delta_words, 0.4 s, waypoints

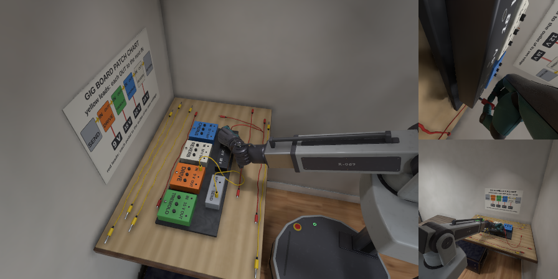R 95 808 815, 39 33 86, -92 10 38, 0, tips 19 38 104, 19 58 104, 7 33 70, -8 29 64, -17 31 56. Base. Camera 902, -1 72 69, 100 1 0

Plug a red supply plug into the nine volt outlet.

R right 1 down 2 tipright 1t500512493i502489493m500499501r500500499l500500501 B500500500
